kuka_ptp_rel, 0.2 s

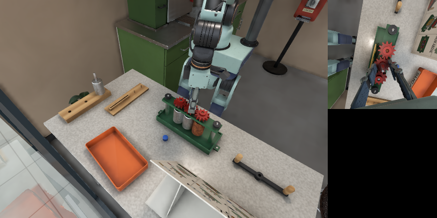R joints -8 20 8 125 -5 35 82, 401 97 174, 0 0 -100, 88 47 0, 42. Torso joints 437. Base. Camera 857 280 671, -55 -38 -75, -60 80 2

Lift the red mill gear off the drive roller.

PTP_REL {A1 0.04, A2 -0.58, A3 0.03, A4 -0.03, A5 0.12, A6 0.63, A7 -0.11}
